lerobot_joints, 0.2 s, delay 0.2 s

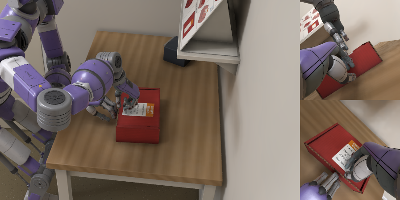R joints 112 49 -89 123 66 -74 63, 446 -96 889, -27 1 -96, 93 27 -26, 6, tips 15 37 124, 24 58 126, 6 58 125, -10 40 66. L joints 38 8 -75 113 -66 -80 71, 399 -87 819, 68 -2 -73, -73 2 -68, 16, tips 15 -31 124, 23 -62 126, 6 -62 125, -10 -40 66. Torso joints 380. Base. Camera 612 -1300 1892, -4 78 -63, 99 9 4
{"right_j1.pos": 112.4, "right_j2.pos": 49.2, "right_j3.pos": -88.9, "right_j4.pos": 123.2, "right_j5.pos": 66.2, "right_j6.pos": -73.9, "right_j7.pos": 62.8, "right_grip.pos": 6, "right_thumb_x.pos": 15.3, "right_thumb_y.pos": 36.7, "right_thumb_z.pos": 124.1, "right_index_x.pos": 24.2, "right_index_y.pos": 57.6, "right_index_z.pos": 125.7, "right_middle_x.pos": 6.0, "right_middle_y.pos": 57.5, "right_middle_z.pos": 125.3, "right_ring_x.pos": -9.8, "right_ring_y.pos": 40.3, "right_ring_z.pos": 65.8, "left_j1.pos": 38.1, "left_j2.pos": 8.4, "left_j3.pos": -74.9, "left_j4.pos": 113.3, "left_j5.pos": -66.1, "left_j6.pos": -80.1, "left_j7.pos": 70.6, "left_grip.pos": 17, "left_thumb_x.pos": 15.1, "left_thumb_y.pos": -31.2, "left_thumb_z.pos": 124.2, "left_index_x.pos": 23.4, "left_index_y.pos": -62.3, "left_index_z.pos": 125.5, "left_middle_x.pos": 6.2, "left_middle_y.pos": -62.2, "left_middle_z.pos": 125.0, "left_ring_x.pos": -10.0, "left_ring_y.pos": -40.1, "left_ring_z.pos": 66.2, "t1.pos": 379.7, "forward.pos": 0.0, "left.pos": 0.0, "turn_left.pos": 0.0}

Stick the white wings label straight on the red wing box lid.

{"right_j1.pos": 112.3, "right_j2.pos": 49.2, "right_j3.pos": -88.9, "right_j4.pos": 123.2, "right_j5.pos": 66.2, "right_j6.pos": -73.9, "right_j7.pos": 62.8, "right_grip.pos": 6, "right_thumb_x.pos": 15.2, "right_thumb_y.pos": 36.7, "right_thumb_z.pos": 123.8, "right_index_x.pos": 24.2, "right_index_y.pos": 57.5, "right_index_z.pos": 125.7, "right_middle_x.pos": 6.0, "right_middle_y.pos": 57.7, "right_middle_z.pos": 125.2, "right_ring_x.pos": -9.8, "right_ring_y.pos": 40.3, "right_ring_z.pos": 65.7, "left_j1.pos": 37.9, "left_j2.pos": 8.2, "left_j3.pos": -75.0, "left_j4.pos": 113.5, "left_j5.pos": -66.2, "left_j6.pos": -80.3, "left_j7.pos": 70.4, "left_grip.pos": 18, "left_thumb_x.pos": 15.4, "left_thumb_y.pos": -31.0, "left_thumb_z.pos": 124.4, "left_index_x.pos": 23.4, "left_index_y.pos": -62.3, "left_index_z.pos": 125.5, "left_middle_x.pos": 6.3, "left_middle_y.pos": -63.3, "left_middle_z.pos": 125.9, "left_ring_x.pos": -10.0, "left_ring_y.pos": -39.8, "left_ring_z.pos": 65.5, "t1.pos": 379.7, "forward.pos": 0.0, "left.pos": 0.1, "turn_left.pos": 0.0}
